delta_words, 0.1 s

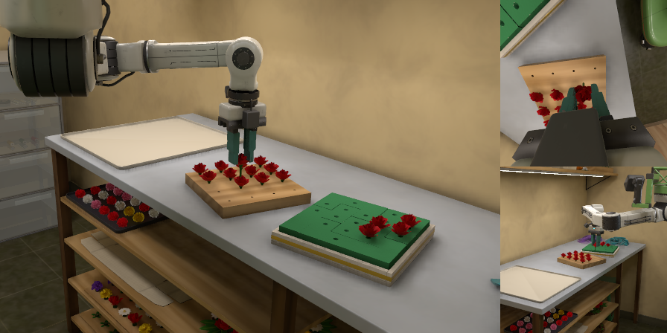R -5 361 1085, 0 100 0, -86 0 -52, 29. Base. Camera 484, 1 33 94, 100 -4 0

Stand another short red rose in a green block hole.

R right 52 up 1 near 22 ccw 4 close 1 B500500500
